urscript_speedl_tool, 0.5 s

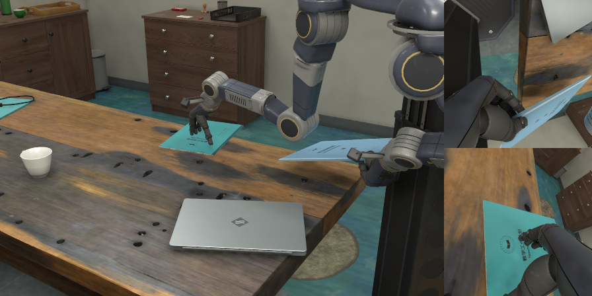R -79 648 1584, 9 100 3, -54 2 84, 96, tips 15 -12 123, 21 106 124, 4 106 126, -13 107 122, -28 104 102. L 348 527 1133, -6 1 100, 0 -100 1, 0, tips 16 -40 124, 20 -55 125, 3 -53 125, -12 -51 120, -28 -51 109. Camera 698, -1 40 92, 100 1 0

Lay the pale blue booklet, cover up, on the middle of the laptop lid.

speedl(in_tool([0.060, 0.210, -0.006, -0.03, -0.02, -0.27]), a=5) # right
rq_move(0) # right
set_thumb([0.000, 0.000, 0.000]) # right
set_index([0.000, 0.000, 0.000]) # right
set_middle([0.000, 0.000, 0.000]) # right
set_ring([0.000, 0.000, 0.000]) # right
set_little([0.000, 0.000, 0.000]) # right
speedl(in_tool([0.000, 0.000, 0.001, -0.02, 0.00, 0.00]), a=5) # left
rq_move(255) # left
set_thumb([-0.003, -0.001, -0.001]) # left
set_index([0.000, 0.000, 0.000]) # left
set_middle([0.000, 0.000, 0.000]) # left
set_ring([0.000, 0.002, 0.000]) # left
set_little([0.000, 0.000, 0.000]) # left
